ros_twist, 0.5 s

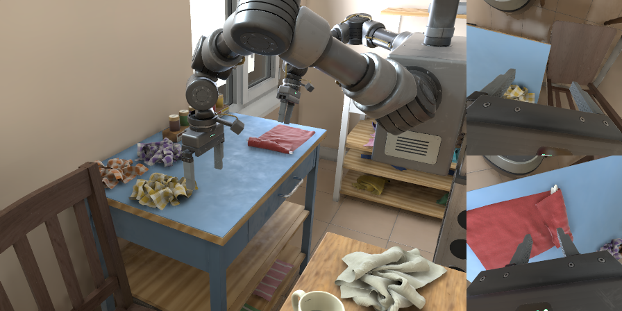R 537 -203 846, -1 42 -91, 4 91 42, 50. L 468 426 922, 0 0 -100, 0 100 0, 110. Base. Camera -41 1144 1385, 46 -78 -43, -86 -51 -1

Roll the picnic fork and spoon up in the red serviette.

right_twist: {linear: {x: 0.000, y: 0.000, z: 0.021}, angular: {x: 0.00, y: 0.00, z: 0.00}}
right_gripper: {position: 0.050}
left_twist: {linear: {x: 0.000, y: 0.000, z: 0.022}, angular: {x: 0.00, y: 0.00, z: 0.00}}
left_gripper: {position: 0.110}
cmd_vel: {linear: {x: 0.000, y: 0.000}, angular: {z: 0.000}}
